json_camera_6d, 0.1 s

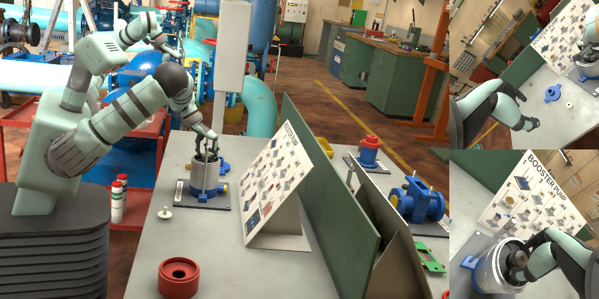R -60 18 1449, -10 93 36, 95 20 -24, 24, tips 12 14 104, 13 65 105, 5 37 62. L -193 -277 1606, -10 93 35, -99 -5 -14, 25, tips 13 -13 105, 13 -65 106, 5 -36 63. Base. Camera 690, 10 -93 -36
{"right": {"position": [-0.060, 0.018, 1.449], "rotation": [0.296, -0.315, 0.902, 0.950, 0.200, -0.241], "gripper": 0.024, "thumb": [0.012, 0.014, 0.104], "index": [0.013, 0.065, 0.105], "middle": [0.005, 0.037, 0.062]}, "left": {"position": [-0.193, -0.277, 1.606], "rotation": [0.110, 0.365, -0.925, -0.989, -0.053, -0.139], "gripper": 0.025, "thumb": [0.013, -0.013, 0.105], "index": [0.013, -0.065, 0.106], "middle": [0.005, -0.036, 0.063]}, "base": [0.000, 0.000, 0.000]}

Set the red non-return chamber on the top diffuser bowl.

{"right": {"position": [-0.060, 0.016, 1.449], "rotation": [0.295, -0.315, 0.902, 0.950, 0.200, -0.241], "gripper": 0.024, "thumb": [0.012, 0.013, 0.104], "index": [0.012, 0.065, 0.105], "middle": [0.005, 0.037, 0.062]}, "left": {"position": [-0.194, -0.278, 1.606], "rotation": [0.110, 0.366, -0.924, -0.989, -0.054, -0.139], "gripper": 0.025, "thumb": [0.013, -0.014, 0.105], "index": [0.013, -0.065, 0.106], "middle": [0.005, -0.036, 0.062]}, "base": [0.000, 0.000, 0.000]}
